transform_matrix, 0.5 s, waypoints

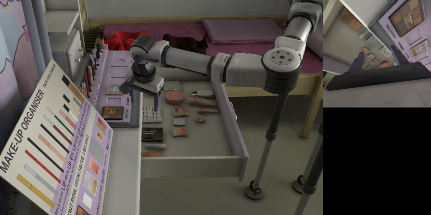R 751 19 188, -4 -23 -97, 79 -60 11, 74. Base. Camera 884 899 804, -17 -80 -58, -98 20 2
matrix: 0.612 0.790 -0.041 0.751 0.763 -0.603 -0.234 0.019 -0.210 0.112 -0.971 0.188; gripper: 0.074
base: 0.000 0.000 0.000

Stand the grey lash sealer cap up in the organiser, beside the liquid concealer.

matrix: 0.041 0.998 0.037 0.696 0.938 -0.026 -0.345 0.032 -0.343 0.049 -0.938 0.187
base: 0.000 0.000 0.001
